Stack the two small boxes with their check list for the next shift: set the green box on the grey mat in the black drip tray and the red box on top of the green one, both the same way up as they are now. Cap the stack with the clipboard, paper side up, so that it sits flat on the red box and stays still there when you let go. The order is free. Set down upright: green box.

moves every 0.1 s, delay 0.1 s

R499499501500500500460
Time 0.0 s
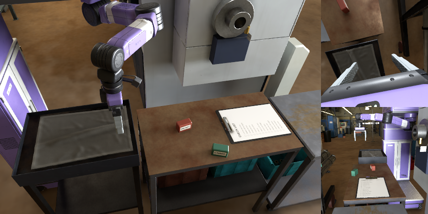C545 R462670400500600500521500402110e489609480

R506501501500500500460
R517505502500500499460
R530511504500502498462
R541515505501503496500
R547518506501504494500
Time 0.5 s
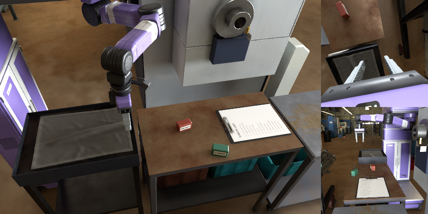C545 R472674401502600501519500402064e491611482

R549518506501506493500
R550518506501506492500
R550518505500506491500
R550518505500506491500
R550517505500506491500
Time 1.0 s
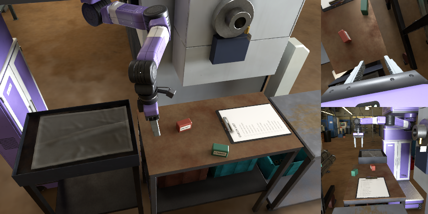C545 R502686403518598501507500400064e497616488

R550517505500506491500
R549518505500507492500
R550518505500506492500
R550517505500506491500
R549517505499506491500
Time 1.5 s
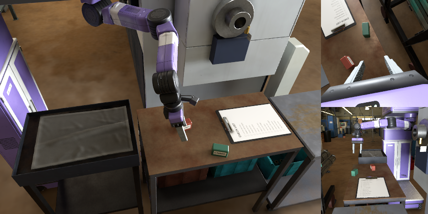C545 R528696406531595499496500400064e500621490

R549517504499506491500
R550517504498506491500
R549517504498507492500
R548518504499506493500
R544520503499504494500
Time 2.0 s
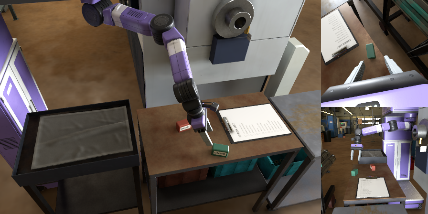C545 R558708408545589493483501401064e503630493

R534520502498503495500
R521518502
R510512501
R503504500
hold
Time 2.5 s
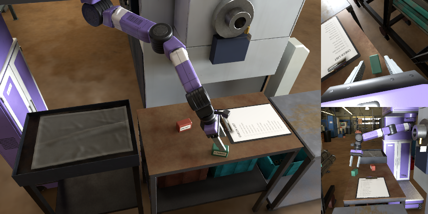C545 R569716409549587490481500402064e501638491

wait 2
R499498501
R498497501
hold
R499497500
hold
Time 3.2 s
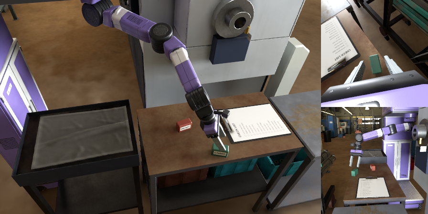C545 R569716409549587490481500402064e502637491

hold
hold
R500509501
R501520501
R501525501
R501523501
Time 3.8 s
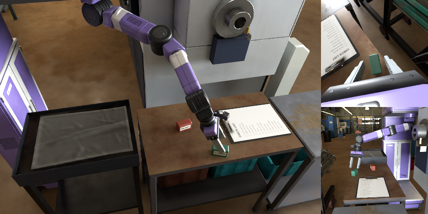C545 R569722409549587490481500402064e500642490

R501519501
R500514501
R499506500
R499501500500499500500
hold
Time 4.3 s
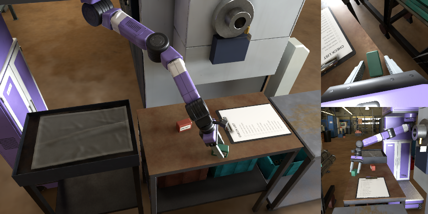C545 R570731409549587490481500402064e497647487

R500498501500500500468
hold
hold
hold
hold
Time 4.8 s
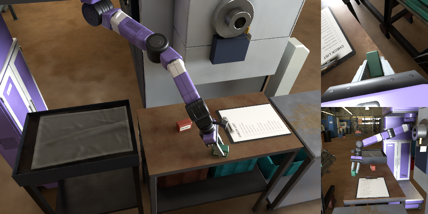C545 R570731409549587491481500402036e497647487

hold
R499496500500500500495
R499490500
R497482500
R487477501
R475475501500499500500
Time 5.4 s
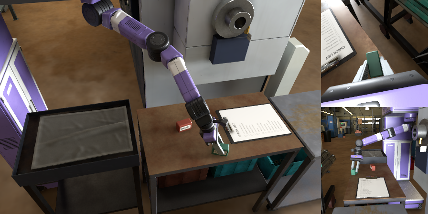C545 R569726409549587491481500402036e500642490

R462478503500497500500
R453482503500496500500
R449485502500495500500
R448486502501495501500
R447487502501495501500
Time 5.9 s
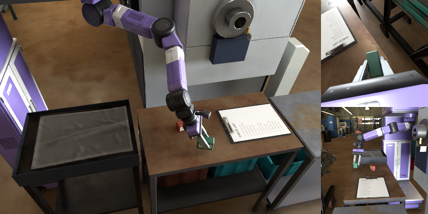C545 R546716409550586493488499401036e504630495

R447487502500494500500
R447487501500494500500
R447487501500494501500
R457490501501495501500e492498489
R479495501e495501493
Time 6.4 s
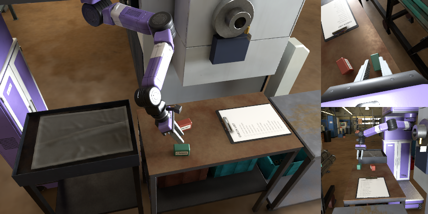C545 R518710410550587498498499400031e501625490

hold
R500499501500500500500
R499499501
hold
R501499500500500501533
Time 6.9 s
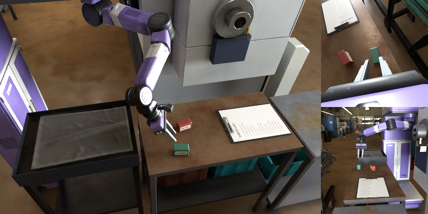C545 R515709410550587499499500400031e501625490

R506500500500500503500
R511501500500499506500
R514504500500498509500
R515506499500498511500
R514508499499498512500
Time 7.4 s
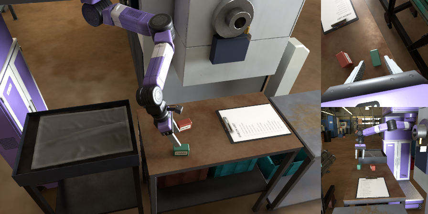C545 R521712410538592501501501400064e502628492

R510510500499498510500
R506510500499499507500
R503509500500500505500
R501504500
R499500500
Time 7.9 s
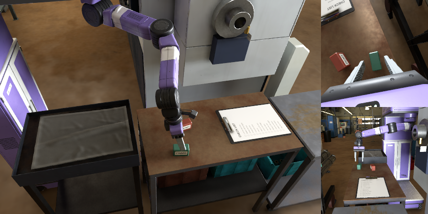C545 R525717410526597501503501400064e502633492

hold
hold
R500508501
R500519501
R500524500
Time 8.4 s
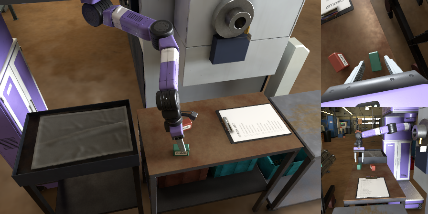C545 R525722410526597501503501400064e502636492

R500523500
R500520501
R500513501
R499506501
hold
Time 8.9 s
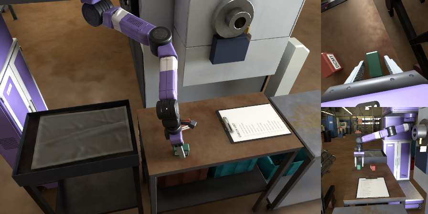C545 R525731409526597501503500400064e500641490

hold
R500498500500500500468
hold
hold
R499498501
hold
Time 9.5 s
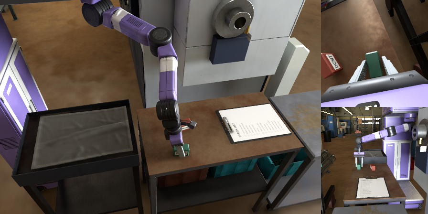C545 R525731409526597501503501400035e500641490

hold
R499497501
R499489500499500500495
R499480500
R495469501500499500500
R488462501
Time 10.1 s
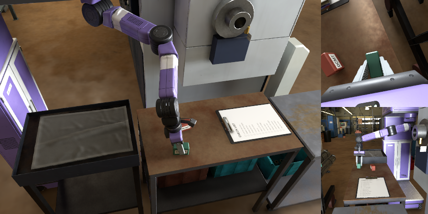C545 R524726409526597501503500400036e502637492

R475460502500498500500
R462464502500496500500
R454471502501496500500
R449480502501496500500
R446487502500496500500
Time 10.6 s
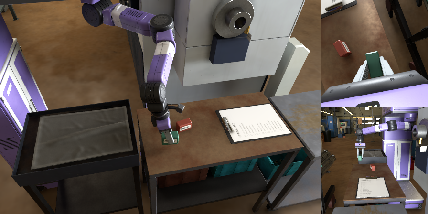C545 R509709410526596502508500400036e502627492

R445490502500496501500
R444494503500496501500
R444497503500496500500
R445499502501497500500
R446500502501497501500
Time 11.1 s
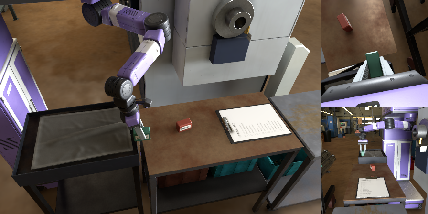C545 R476705411526596504516500401035e494623483

R447502503500496501500
R450504503500497500500e482507482
R462509502e484511484
R477512501500499500500
R489507501
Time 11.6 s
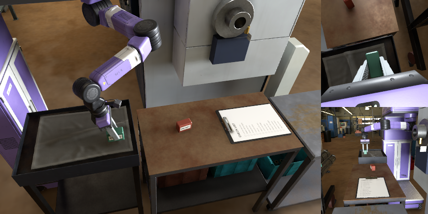C545 R452708412526596506520500402035e486627474

R496502501
hold
hold
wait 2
R501498501
hold
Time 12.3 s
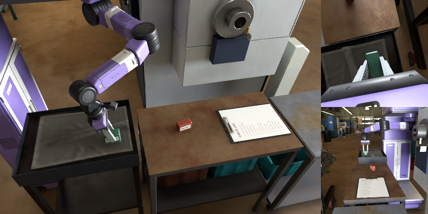C545 R450710412525597506521500402035e485628473

hold
R500499501
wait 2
R499504501
R499510501
R499512501
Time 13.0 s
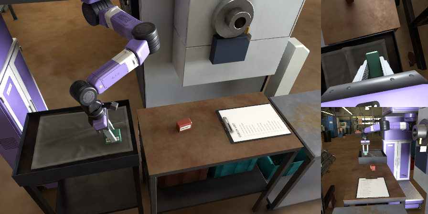C545 R450712412525597506521500402035e485629473

R499510500
R499508500
R499505501500500500527
R500502501
hold
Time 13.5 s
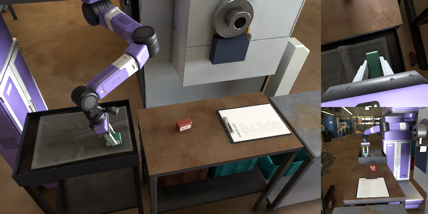C545 R450717412525597506521500402054e485632473

hold
hold
hold
R499487501
R501475501
R510467505
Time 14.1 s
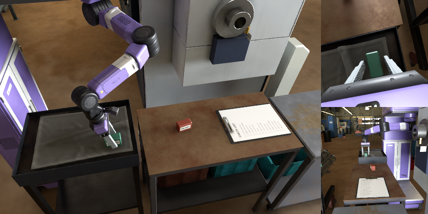C545 R450714412526597506521500402062e485629473

R520466510500499500500
R533477515500498500500
R543490519500497500500
R547499521500496500500
R547503521500496500500
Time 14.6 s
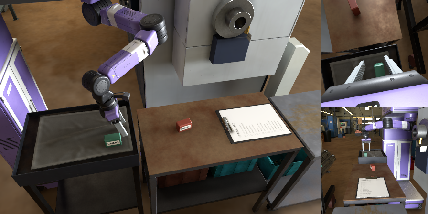C545 R464703418525597506524500403062e495622483

R547506521500496500500
R546507521500496500500
R546506521500497500500
R547506521500497500500
R547506521500496499500
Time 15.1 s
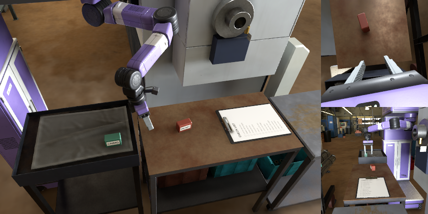C545 R490706429524597508530500405062e507623501

R546506521500496499500
R546506520500496500500
R546507520500496500500
R544509520500497500500
R540510518500498499500e506509518
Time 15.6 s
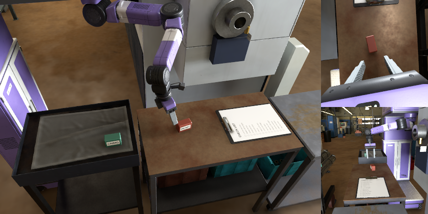C545 R519711442523597510538500408062e515625518

R529512513e504511511
R517513508500499500500
R508508504
hold
hold
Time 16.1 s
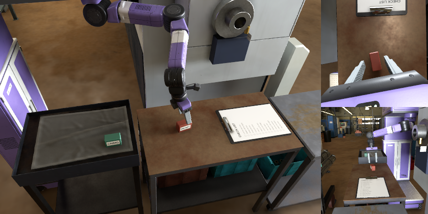C545 R531717447523597510540500408062e516629522

hold
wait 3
R498498499
hold
hold
hold
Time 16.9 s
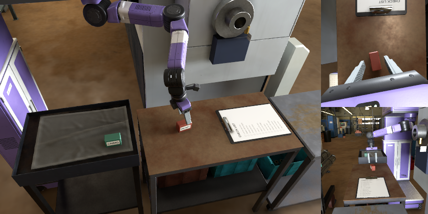C545 R530717446524597510540500408062e516629522

R499509500500501500500
R499519500
R500523501500502500500
R500523501
R499519501
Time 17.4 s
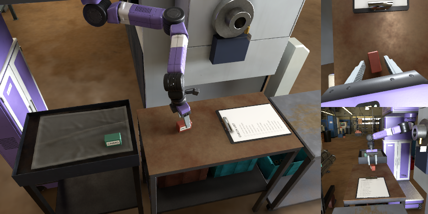C545 R531726446524597510538500407062e516634521

R499513500
R500506500
hold
hold
R499498501500500500469
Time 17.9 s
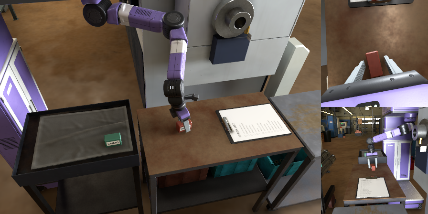C545 R530731446524597510538500407062e515637520

hold
hold
hold
R499497500
R499490500500500500495
R498481499
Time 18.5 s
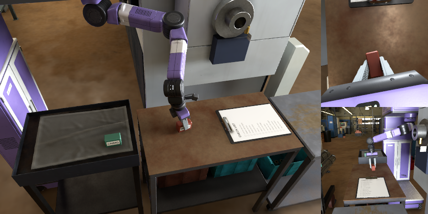C545 R530730446524597510538500407036e515636520

R492472497
R483467493500501500500
R470468488500502500500
R460473484500503500500
R455477481500503500500
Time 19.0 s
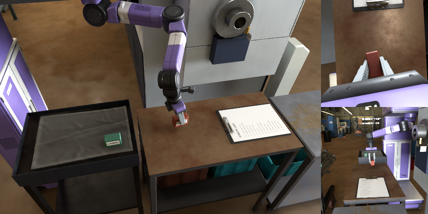C545 R521716442524597509536500407035e514627517

R453481480500503500500
R452484480500503500500
R452485481500503500500
R452485480500503500500
R452484480500503500500
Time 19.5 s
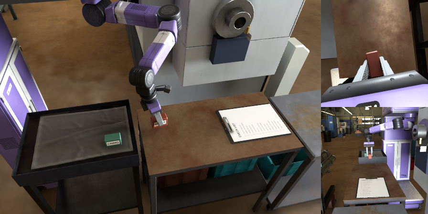C545 R495707431525597508530500405035e508622502

R452484480500503500500e482498470
R452485481500504500500
R452485480500504500500
R452485480500503500500
R453487481500502501500
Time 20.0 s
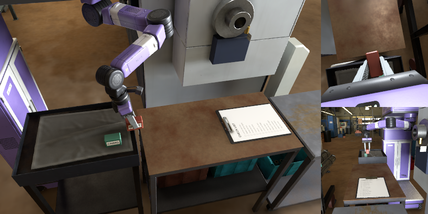C545 R471699421526596506524500403035e498620488

R457490482500502500500
R467498487500502500500
R478505492
R489505496
hold
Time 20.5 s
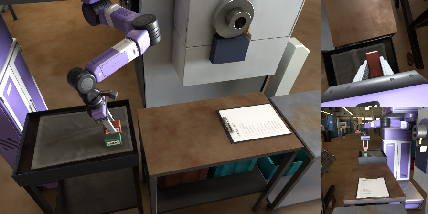C545 R450698412525597506521501402035e485620474

hold
hold
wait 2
R500499502
R501499503
hold
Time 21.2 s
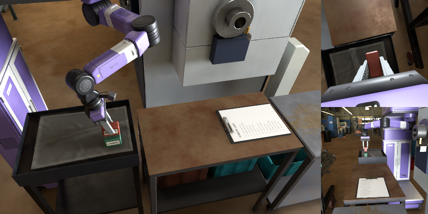C545 R450698413525597506521500402035e486621475

hold
R499498500
R499499500
R498503500
R498508500
R499509500
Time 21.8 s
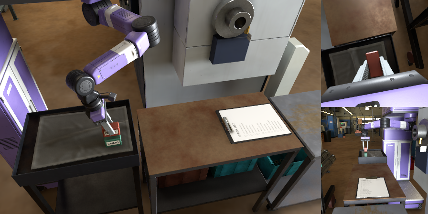C545 R450700412525597506521501402035e485622474

R499509500
R499506500
R500504501500500500527
hold
R500500501
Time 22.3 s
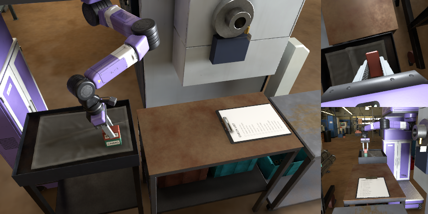C545 R450704412525597506521501402035e485624474

hold
hold
hold
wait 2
R499486501
R502473501
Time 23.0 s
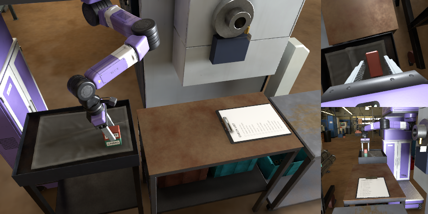C545 R450704412525597506521501402062e485624474

R514466501499498500500
R527468502499496501495
R540480503499492503500
R548495504499487505500
R550504505498484506500
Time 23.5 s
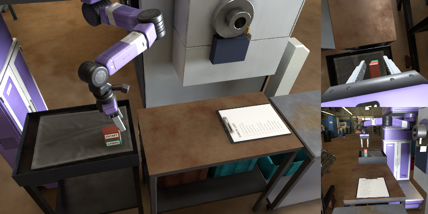C545 R467690413520598507533500406057e494617483

R548507506497483507500
R547509507496483506500
R547509508496483506500
R547509509496483506500
R547508509495483505500
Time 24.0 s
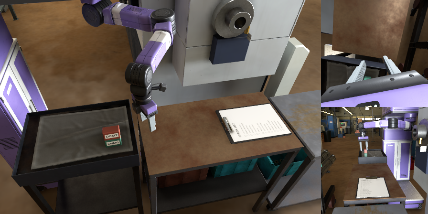C545 R493696417505600505562501421057e505623497

R546509510495483505500
R546509511495483505500
R546508512494482504500
R546508512494482503500
R546508513494483503500
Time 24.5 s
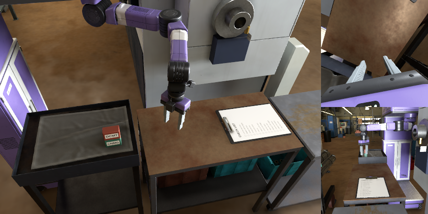C545 R519701422496600495584500446057e512629511

R546509514493483503500
R546508515493483502500
R546508516493483502500
R546508517493483502500
R546508518492483501500
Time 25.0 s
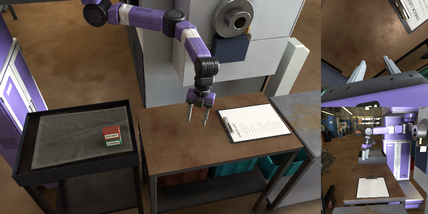C545 R545707431494598481597501476057e516636523

R545508519492483500500e504514523
R545508521493482500500e503515519
R546508522493483500500
R546508522493484499500
R545510523494487499500
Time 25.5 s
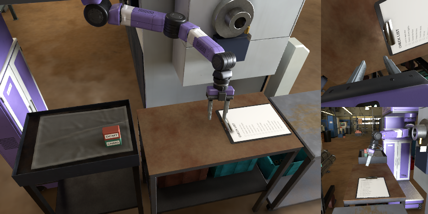C545 R571712442502594467600501509057e517643532

R541512523496490499500
R530514518498494499500
R517515511
R507509505
R502501501
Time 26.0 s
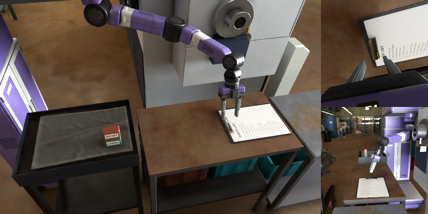C545 R585720450506593463598501518057e517647531

R500498500
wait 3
R499498499
hold
R499497499
hold
